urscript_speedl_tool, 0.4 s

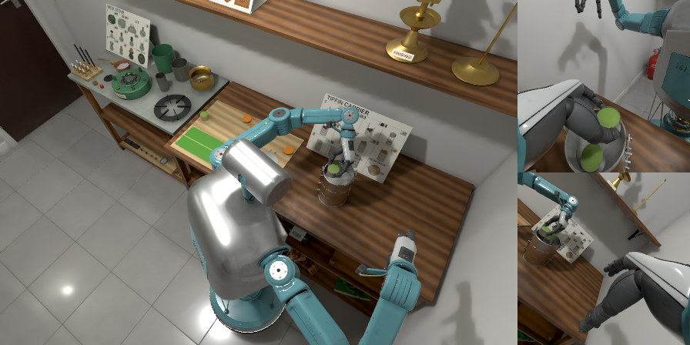R 349 879 300, 15 97 22, 54 -26 80, 96, tips 15 -12 123, 21 106 124, 4 106 125. L 261 1059 722, -48 85 -23, -44 0 90, 27, tips 15 -18 124, 15 -74 125, 6 -45 64. Base. Camera 1296, -4 83 56, 100 5 0

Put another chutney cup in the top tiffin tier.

speedl(in_tool([0.000, 0.000, 0.000, 0.00, 0.00, 0.00]), a=5) # right
rq_move(0) # right
set_thumb([0.000, 0.000, 0.000]) # right
set_index([0.000, 0.000, 0.000]) # right
set_middle([0.000, 0.000, 0.000]) # right
speedl(in_tool([-0.030, 0.000, 0.050, 0.00, 0.00, 0.00]), a=5) # left
rq_move(224) # left
set_thumb([0.000, 0.000, 0.000]) # left
set_index([0.000, 0.000, 0.000]) # left
set_middle([0.000, 0.000, 0.000]) # left
set_base([0.000, 0.000, 0.000])
